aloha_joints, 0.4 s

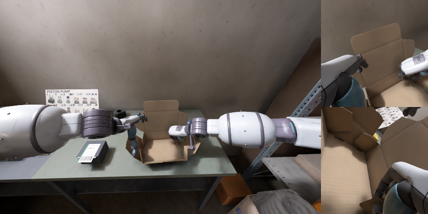R joints 110 50 -109 112 45 -33 21, 710 -103 41, 31 -8 -95, 49 87 8, 0, tips 21 47 133, 28 64 136, 9 56 75. L joints 114 61 -98 135 44 -56 89, 599 95 195, 4 -34 -94, -99 10 -8, 119, tips 21 44 130, 30 -160 131, 5 -159 133. Torso joints 463. Base. Head 0 33. Camera 212 0 623, 84 0 -54, 0 -100 0
[1.990, 1.073, -1.718, 2.363, 0.774, -0.971, 1.553, 1.00, 0.021, 0.044, 0.130, 0.030, -0.160, 0.131, 0.005, -0.159, 0.133, 1.914, 0.868, -1.901, 1.956, 0.780, -0.570, 0.368, 0.00, 0.021, 0.047, 0.133, 0.028, 0.064, 0.136, 0.009, 0.056, 0.075, 0.463, 0.000, 0.000, 0.000, -0.001, 0.575]

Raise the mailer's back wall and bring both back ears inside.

[1.820, 1.126, -1.673, 2.382, 0.549, -0.888, 1.834, 1.00, 0.021, 0.030, 0.142, 0.030, -0.147, 0.143, 0.005, -0.146, 0.144, 1.912, 0.863, -1.911, 1.943, 0.802, -0.557, 0.357, 0.00, 0.026, 0.061, 0.126, 0.031, 0.050, 0.126, 0.009, 0.055, 0.079, 0.463, 0.000, 0.000, 0.000, -0.002, 0.575]
